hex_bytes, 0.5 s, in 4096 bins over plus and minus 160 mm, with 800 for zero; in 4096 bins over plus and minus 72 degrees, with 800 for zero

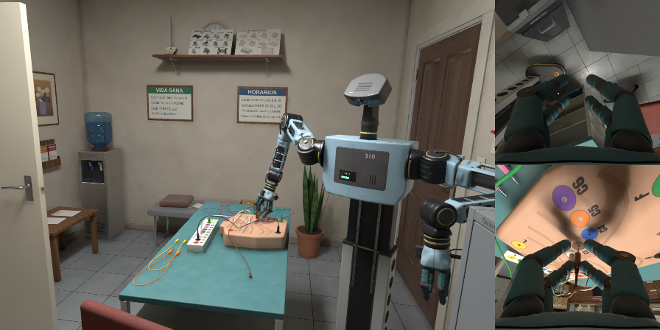R 80 579 1618, -36 90 -25, 67 6 -74, 17, tips 18 -17 131, 19 17 131, -19 10 130, -19 -12 131. L 513 486 766, 8 99 -6, -62 0 -78, 24, tips 19 20 131, 19 -20 131, -19 -20 131, -19 20 131. Base. Camera 693, 0 19 98, 100 -2 0

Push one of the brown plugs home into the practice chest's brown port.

82A80584D800800800D8E8008008008008008008008008008008008008057FE801800800800CA3800800800800800800800800800800800800800800800
